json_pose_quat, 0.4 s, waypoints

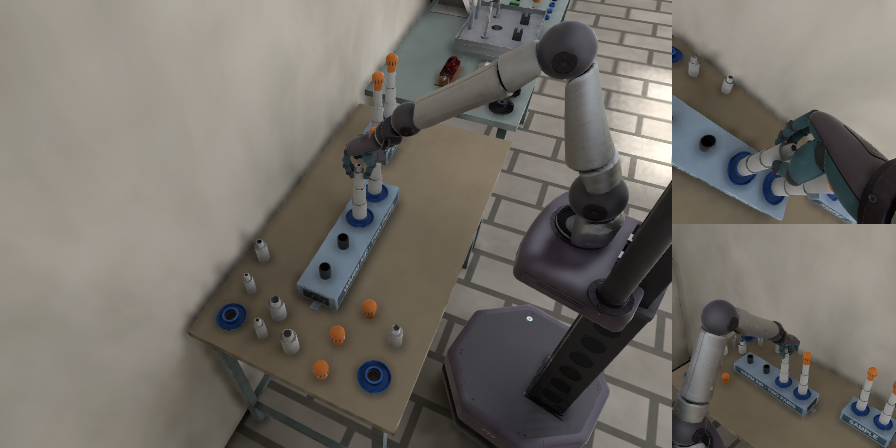R 593 172 998, 4 -1 -100, 96 26 4, 18, tips 14 28 124, 24 62 125, 5 60 126, -11 43 56, -22 42 51. Base. Camera 15 886 1884, 44 -47 -77, -77 -64 -6
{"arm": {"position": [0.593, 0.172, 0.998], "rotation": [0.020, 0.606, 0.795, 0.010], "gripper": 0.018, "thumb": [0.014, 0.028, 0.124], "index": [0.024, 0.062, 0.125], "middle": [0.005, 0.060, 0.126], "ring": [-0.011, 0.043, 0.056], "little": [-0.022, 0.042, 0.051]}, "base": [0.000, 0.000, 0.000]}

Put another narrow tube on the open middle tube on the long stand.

{"arm": {"position": [0.592, 0.178, 1.015], "rotation": [0.019, 0.603, 0.798, 0.009], "gripper": 0.040, "thumb": [0.015, 0.014, 0.124], "index": [0.025, 0.078, 0.125], "middle": [0.005, 0.079, 0.125], "ring": [-0.010, 0.041, 0.058], "little": [-0.022, 0.041, 0.052]}}
